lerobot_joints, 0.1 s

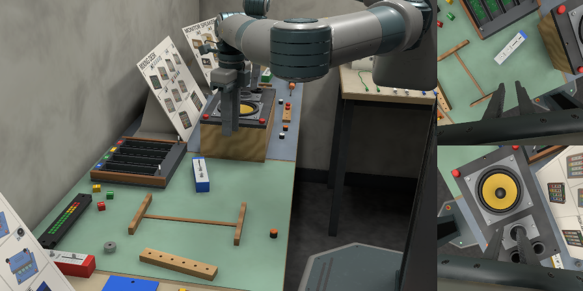R joints 97 20 -102 114 -90 75 25, 516 -8 958, 4 7 -100, 92 -39 1, 32. L joints 97 73 -101 129 89 -86 -133, 445 379 963, 0 0 -100, -16 -99 0, 26. Torso joints 721. Base. Camera 76 1471 1451, 31 -85 -42, -94 -35 1
{"right_j1.pos": 97.4, "right_j2.pos": 20.5, "right_j3.pos": -102.0, "right_j4.pos": 113.6, "right_j5.pos": -90.2, "right_j6.pos": 74.7, "right_j7.pos": 25.4, "right_grip.pos": 25, "left_j1.pos": 97.2, "left_j2.pos": 72.6, "left_j3.pos": -100.7, "left_j4.pos": 129.1, "left_j5.pos": 89.2, "left_j6.pos": -85.6, "left_j7.pos": -132.9, "left_grip.pos": 21, "t1.pos": 721.2, "forward.pos": 0.0, "left.pos": 0.0, "turn_left.pos": 0.0}

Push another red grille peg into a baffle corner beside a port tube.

{"right_j1.pos": 97.8, "right_j2.pos": 30.2, "right_j3.pos": -103.2, "right_j4.pos": 121.7, "right_j5.pos": -90.1, "right_j6.pos": 75.9, "right_j7.pos": 13.6, "right_grip.pos": 25, "left_j1.pos": 97.2, "left_j2.pos": 72.6, "left_j3.pos": -100.7, "left_j4.pos": 129.1, "left_j5.pos": 89.2, "left_j6.pos": -85.7, "left_j7.pos": -132.9, "left_grip.pos": 21, "t1.pos": 721.1, "forward.pos": 0.0, "left.pos": -0.2, "turn_left.pos": 0.0}
